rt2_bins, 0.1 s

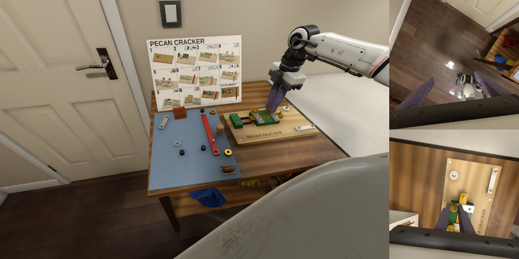R 416 -571 60, 0 0 -100, -94 33 0, 24. L 347 349 190, 0 0 -100, 33 -94 0, 128. Base. Head -29 46. Camera 140 -40 440, 61 -34 -72, -49 -87 0

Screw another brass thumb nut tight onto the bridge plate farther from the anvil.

0 128 128 128 128 128 85 236 128 128 128 128 128 128 0 128 128 128 128 128
